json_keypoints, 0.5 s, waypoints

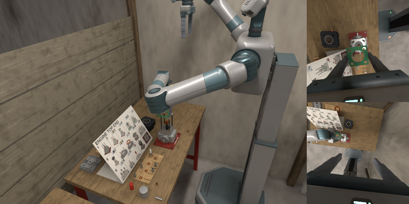R 438 -61 705, 0 0 -100, 0 -100 0, 128. L 507 192 249, 1 0 -100, -100 -2 -1, 81. Base. Camera 63 1199 977, 39 -77 -50, -90 -42 -6
{"right": {"points": [438.1, -60.7, 825.2, 437.8, 13.3, 705.1, 437.8, -134.7, 705.2]}, "left": {"points": [506.3, 191.8, 368.9, 456.5, 190.8, 248.6, 557.7, 193.0, 249.3]}, "base": [0.0, 0.0, 0.000]}

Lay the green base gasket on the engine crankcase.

{"right": {"points": [438.3, -60.8, 824.8, 438.3, 13.2, 704.8, 438.2, -134.8, 704.8]}, "left": {"points": [499.4, 190.8, 360.8, 450.5, 190.0, 240.8, 548.7, 191.8, 240.9]}}
